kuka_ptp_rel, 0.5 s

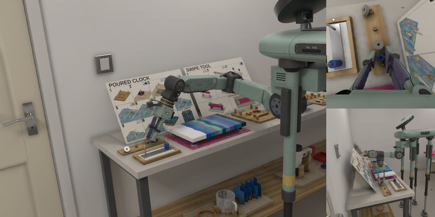R joints 9 95 -79 109 -92 71 22, 572 451 36, 8 49 -87, 99 -17 0, 23. Torso joints 580. Base. Camera -660 1100 539, 83 -48 -26, -52 -85 -9

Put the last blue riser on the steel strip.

GRIP(11.7)
